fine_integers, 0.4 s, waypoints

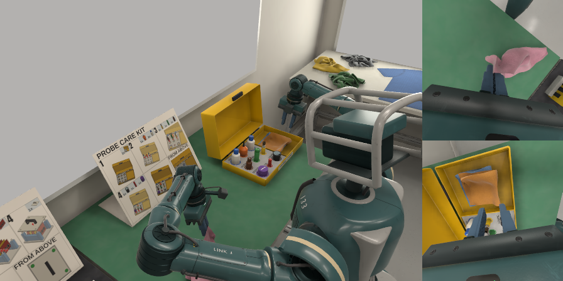R 445 -572 956, 11 0 -99, -99 -2 -11, 28. L 380 135 929, -26 -3 -97, -33 94 6, 2. Base. Camera -57 705 1753, 49 -67 -56, -81 -59 0
44465,-57230,95628,-21916,21379,-1256,2810,38001,13460,92943,4960,-28345,-160,175,0,0,0

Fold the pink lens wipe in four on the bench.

44469,-57218,95645,-21917,21377,-1257,2810,39134,10996,98036,8522,-28585,-67,0,9,23,0
